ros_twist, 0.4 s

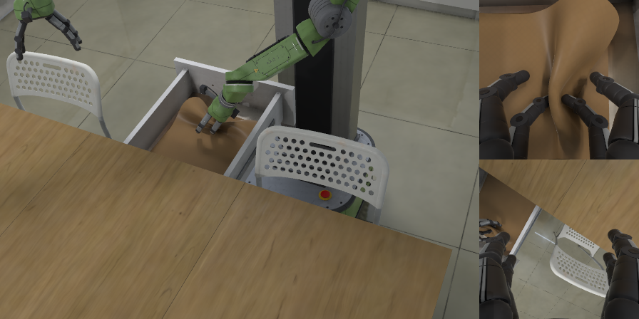R 539 -493 1038, 12 9 -99, 57 -82 0, 126, tips 18 -74 147, 18 74 147, -18 74 147, -18 -74 147. L 288 -207 628, -3 -50 -87, -100 7 0, 80, tips 18 49 147, 18 -48 147, -18 -10 147, -18 11 146. Camera 1365 556 1904, -57 -36 -74, -44 89 -9

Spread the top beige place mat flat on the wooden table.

right_twist: {linear: {x: 0.000, y: 0.000, z: 0.000}, angular: {x: 0.00, y: 0.00, z: 0.00}}
right_gripper: {position: 0.126}
right_thumb: {thumb_x: 0.000, thumb_y: 0.000, thumb_z: 0.000}
right_index: {index_x: 0.000, index_y: 0.000, index_z: 0.000}
right_middle: {middle_x: 0.000, middle_y: 0.000, middle_z: 0.000}
right_ring: {ring_x: 0.000, ring_y: 0.000, ring_z: 0.000}
left_twist: {linear: {x: 0.004, y: 0.000, z: 0.017}, angular: {x: 0.00, y: 0.00, z: 0.00}}
left_gripper: {position: 0.080}
left_thumb: {thumb_x: 0.000, thumb_y: 0.000, thumb_z: 0.000}
left_index: {index_x: 0.000, index_y: 0.000, index_z: 0.000}
left_middle: {middle_x: 0.000, middle_y: 0.000, middle_z: 0.000}
left_ring: {ring_x: 0.000, ring_y: 0.000, ring_z: 0.000}
